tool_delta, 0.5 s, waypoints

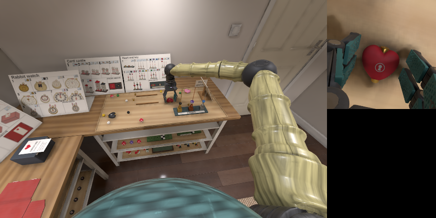R 52 613 724, 2 99 -14, -99 0 -14, 68. Base. Head -7 45. Camera 651, 0 71 71, 100 0 0

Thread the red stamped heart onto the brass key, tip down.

R499500507500500500479 B500500500
